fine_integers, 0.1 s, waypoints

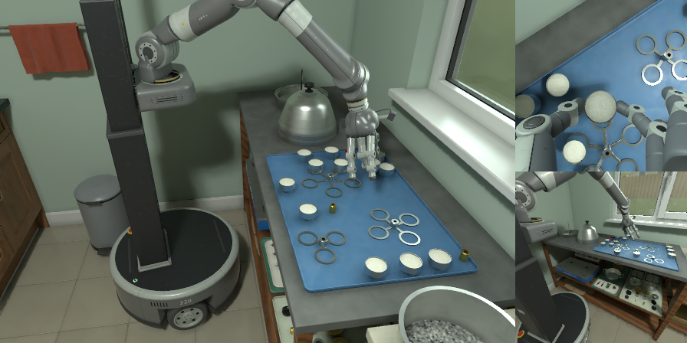R 639 -499 884, 24 -26 -94, -73 -68 0, 46, tips 0 -37 176, 30 102 173, 0 33 178, -30 102 173. Base. Camera -8 -1380 1508, 25 81 -54, 95 -30 -2
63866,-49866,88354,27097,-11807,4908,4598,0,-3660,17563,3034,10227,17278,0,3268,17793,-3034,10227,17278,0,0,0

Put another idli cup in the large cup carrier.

61306,-48009,88354,28266,-9689,5005,3189,0,-2615,17289,3034,9722,17573,0,1814,17445,-3034,9721,17573,2,0,1
